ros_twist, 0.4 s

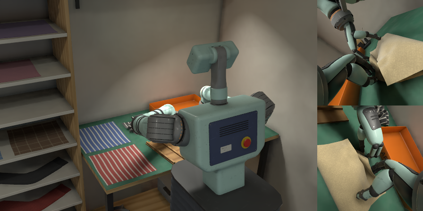R 496 -262 36, -38 -14 -91, 85 32 -41, 63, tips 13 1 105, 18 78 106, 3 77 105. L 535 -185 16, 5 -26 -97, -20 95 -26, 12, tips 12 -27 104, 18 -52 105, 4 -51 106. Base. Camera -899 811 1013, 78 -44 -44, -49 -87 2

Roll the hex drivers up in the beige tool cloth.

right_twist: {linear: {x: 0.008, y: 0.005, z: 0.001}, angular: {x: 0.01, y: -0.04, z: -0.04}}
right_gripper: {position: 0.053}
right_thumb: {thumb_x: 0.000, thumb_y: 0.008, thumb_z: 0.000}
right_index: {index_x: 0.000, index_y: -0.013, index_z: 0.000}
right_middle: {middle_x: 0.000, middle_y: -0.015, middle_z: 0.000}
left_twist: {linear: {x: 0.000, y: 0.000, z: 0.000}, angular: {x: 0.00, y: 0.00, z: 0.00}}
left_gripper: {position: 0.012}
left_thumb: {thumb_x: 0.000, thumb_y: 0.000, thumb_z: 0.000}
left_index: {index_x: 0.000, index_y: 0.000, index_z: 0.000}
left_middle: {middle_x: 0.000, middle_y: 0.000, middle_z: 0.000}
cmd_vel: {linear: {x: 0.000, y: 0.000}, angular: {z: 0.000}}
